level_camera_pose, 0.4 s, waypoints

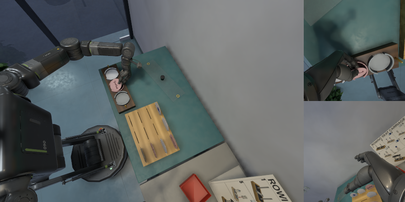R 36 414 -117, 4 14 99, 100 0 -4, 96, tips 15 -12 123, 21 106 124, 4 106 125, -13 107 122, -28 104 102. L -212 775 451, -63 46 -63, -33 -89 -33, 0, tips 15 -39 124, 24 -52 125, 7 -52 125, -10 -43 56, -22 -42 51. Base. Camera 840, -1 92 38, 100 1 0
R509603221504514599600500496096t500500500i500500500m500500500r500500500l500500500 L447694363437546437467411467000t500500500i500500500m500500500r500500500l500500500 B500500500

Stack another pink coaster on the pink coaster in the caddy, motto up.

R509603221504513599600500496096 L447695363436542436470409470004t500503500i500496500m500497500r500501500
